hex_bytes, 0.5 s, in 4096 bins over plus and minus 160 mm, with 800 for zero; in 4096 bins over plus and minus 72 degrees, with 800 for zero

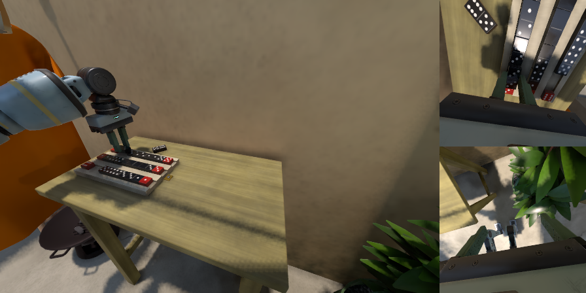R 290 122 65, 0 100 0, 92 0 -38, 110. L -341 253 443, 0 100 0, -32 0 -95, 23. Base. Camera 296, 0 50 87, 100 0 0

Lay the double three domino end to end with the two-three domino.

80080080080080080000080080088A800800800D81800800800
